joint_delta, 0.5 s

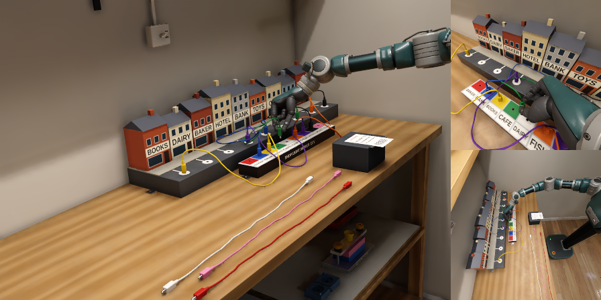R joints 72 34 -80 53 110 -42 -2, 724 -126 87, -12 49 -86, 97 25 1, 0, tips 15 35 125, 16 56 126, 7 45 64, -10 43 57, -22 42 51. Torso joints 692. Base. Camera -160 1148 550, 62 -71 -32, -77 -64 -8

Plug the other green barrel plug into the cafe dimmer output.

R494499509492511498508499t504520493i504480491m500500500r500499500l500500500 B500500500
